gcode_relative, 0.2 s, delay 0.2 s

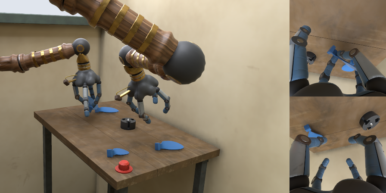R 661 -60 138, 51 7 -86, 70 54 47, 99, tips 0 -59 178, 59 0 179, 0 60 178, -60 0 179. L 545 265 83, 16 -6 -99, -80 58 -16, 1, tips 0 10 176, 116 0 177, 0 -11 177, -116 0 176. Base. Camera -171 -1041 550, 60 75 -27, 79 -61 7

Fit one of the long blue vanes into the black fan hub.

T1 G91 G1 X-1.2 Y-23.2 Z7.6 A-9.0 B-4.4 C13.0 S99.8
T2 G91 G1 X26.6 Y-32.2 Z0.5 A-2.9 B-5.8 C17.4 S0.0
